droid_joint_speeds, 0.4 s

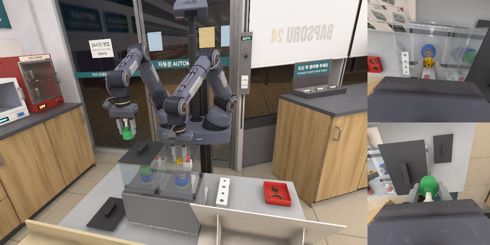R joints -24 34 -20 74 -9 76 9, 539 -174 1119, 0 0 -100, 0 -100 0, 47. L joints -34 51 -25 73 0 65 17, 558 57 1019, 0 0 -100, 0 -100 0, 28. Torso joints 576. Base. Camera 1234 289 1460, -89 -27 -37, -26 96 -7

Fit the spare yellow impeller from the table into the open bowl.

[0.00, 0.00, 0.00, 0.00, 0.00, 0.00, 0.00, 0.71, 0.06, 0.11, 0.02, 0.08, 0.01, -0.20, -0.01, 0.83, 0.000, 0.000, 0.000, 0.000]
